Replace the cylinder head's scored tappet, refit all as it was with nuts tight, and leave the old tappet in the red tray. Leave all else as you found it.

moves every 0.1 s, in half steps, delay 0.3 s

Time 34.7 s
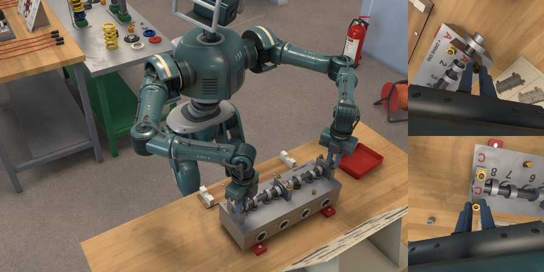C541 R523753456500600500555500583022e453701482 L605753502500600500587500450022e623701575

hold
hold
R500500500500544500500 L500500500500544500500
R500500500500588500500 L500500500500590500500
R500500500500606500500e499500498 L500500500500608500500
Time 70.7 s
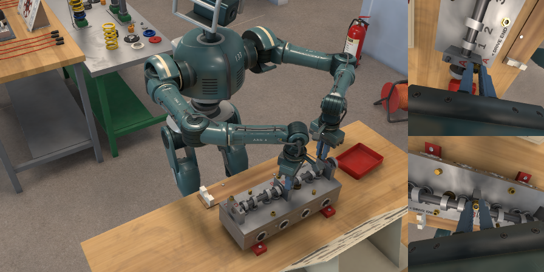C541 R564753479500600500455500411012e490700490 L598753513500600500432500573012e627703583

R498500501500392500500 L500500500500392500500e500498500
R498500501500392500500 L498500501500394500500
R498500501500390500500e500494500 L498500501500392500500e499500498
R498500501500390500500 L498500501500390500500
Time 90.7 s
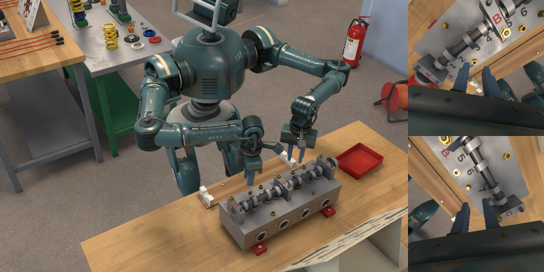C541 R530748479500600500496500400025e455697482 L571748502500600500415500552025e614700564

R478502480501604502500 L478500480501602502500e480498482
R478500480500604500500 L477500479498602501500
R477500479500602500500 L477500479498600501500
R478500480500600500500 L478500480498600501500
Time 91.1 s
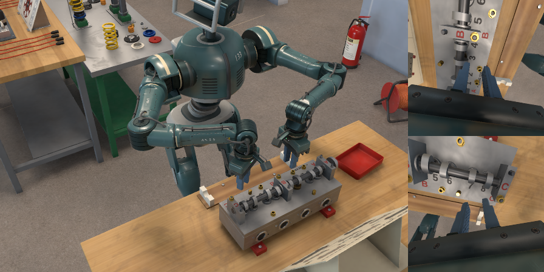C541 R525748475500600500428500430025e451697483 L566748498500600501475499597025e610700559

R478500480501602502500 L478500480500602500500
R478500480501600502500e482494503 L478500480500600500500e476494481
R478500480500596500500 L478500480498594501500e479492484
R484500485500582500500 L481500484498580501500e482498487
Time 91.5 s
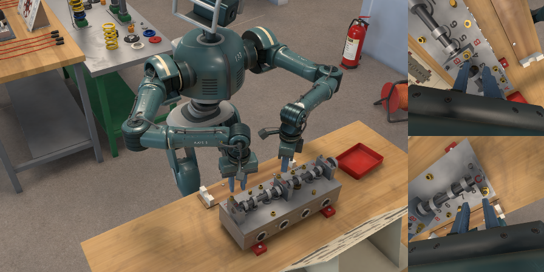C541 R520748471500600500400500498025e446697483 L561748494500600501547499588025e605700555

R490500491500550500500 L488502492500550500500e489498493
Le497496499
hold
hold
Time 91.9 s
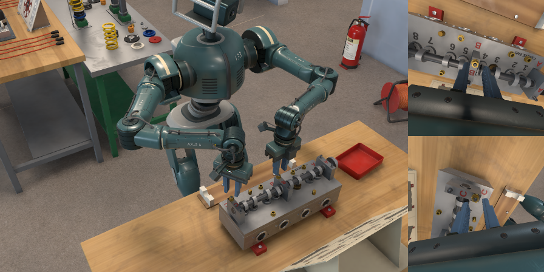C541 R517748467500600500415500553025e443697484 L557748490500600501587500549025e601699552

hold
hold
R500514500500508500500 L499512498
R500526500500516500500 L499524498500502500500
R500528500500512500500 L500528500
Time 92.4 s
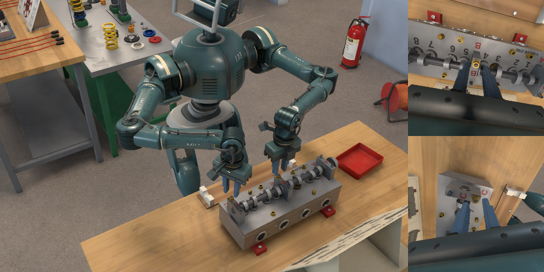C541 R517748467500600500416500554025e443697484 L557748491500600500588500548025e601699552

R502524499 L500524500
R500514500 L500514500
hold
hold
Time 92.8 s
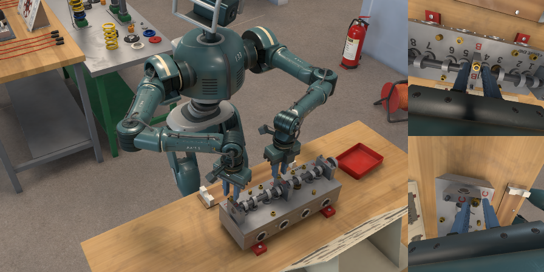C541 R517753467500600500420500560025e443699484 L557753490500600501588500547025e601702552

R500500500500502500475 L500500500500500500475
hold
hold
L500500500
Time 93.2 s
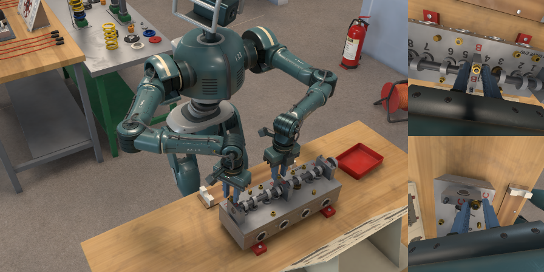C541 R517754467500600500420500560023e443699484 L557754490500600500588500548025e601702552

hold
hold
R499500503500454500500 L500500500500454500500
R499500503500408500500 L500500500500408500500
R498500501500388500500e500498500 L500500500500390500500
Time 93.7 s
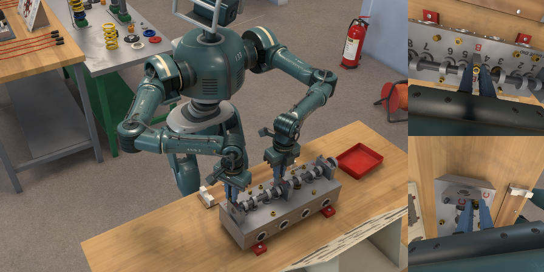C541 R517754467500600500420500561012e443699484 L558754490500600501588500548012e601702552

R498500501500386500500 L500498500500392500500
R498500501500386500500 L500498500499390498500
R500500500500386500500 L500498500499390498500
R500500500500388500500e498496501 L500498500500392500500e499500498
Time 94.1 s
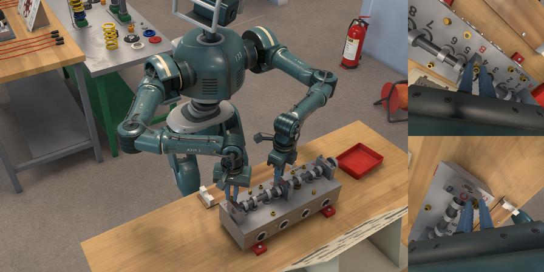C541 R517754467500600500400500501012e443699484 L558754490500600500543500590012e601703552

R500498500499388498500 L500498500500392500500
R500498500499388498500 L499498498502390499500
R500498500499390498500 L499498498502392499500e497498499
R501498502500390500500e498496501 L499498498500392500500
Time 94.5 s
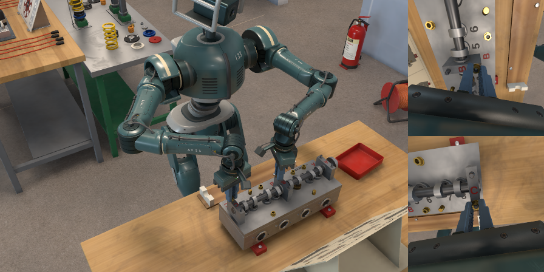C541 R517754467500600500433500426012e443699483 L558754490500600500463500593012e601703552

R501498502500388500500 L499498498500390500500
R501498502500386500500 L499498498500388500500
R501498502499388498500e498498501 L499500498500392500500
R501498502499390498500 L499500498499392498500
